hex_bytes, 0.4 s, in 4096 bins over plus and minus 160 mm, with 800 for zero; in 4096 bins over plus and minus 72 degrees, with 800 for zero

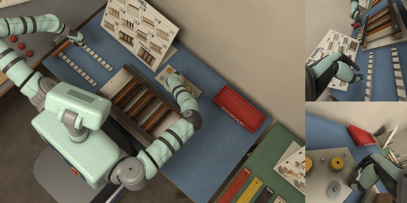R 259 1473 509, 0 100 0, 94 0 -33, 8, tips 14 24 90, 15 54 92, 5 37 56. L -291 1324 734, 0 100 0, -100 0 -5, 5, tips 13 -26 105, 13 -52 106, 6 -36 62. Base. Camera 2305, 5 95 32, 100 -5 0

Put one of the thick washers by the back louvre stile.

7FA7FF54F800800800FFF80981B7F28097F27F68008077E7800800800800800800EE6800800800800800800800800800800800800
